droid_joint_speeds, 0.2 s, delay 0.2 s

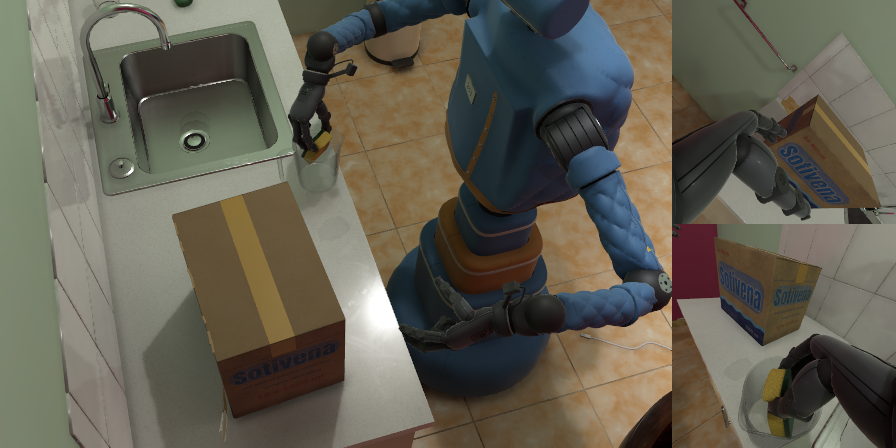R joints 45 33 -38 109 61 -74 27, 490 -88 151, -16 35 -92, 86 50 4, 34, tips 16 19 125, 26 69 126, 6 70 126, -13 40 67. L joints -25 60 51 111 -82 57 -109, 438 483 298, 49 -84 -25, -75 -55 37, 95, tips 17 9 123, 29 -101 125, 6 -103 124, -13 -40 67. Torso joints 451. Camera 789 1107 1601, -16 -54 -83, -96 28 0

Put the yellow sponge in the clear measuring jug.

[0.00, 0.00, 0.00, 0.00, 0.00, 0.00, 0.00, 0.58, 0.001, -0.105, 0.001, 0.009, 0.067, 0.004, 0.000, 0.066, 0.002, 0.000, 0.000, 0.000, 0.00, 0.00, 0.00, 0.00, 0.00, 0.00, 0.00, 0.02, 0.000, 0.000, 0.000, 0.000, 0.000, 0.000, 0.000, 0.000, 0.000, 0.000, 0.000, 0.000, 0.000]
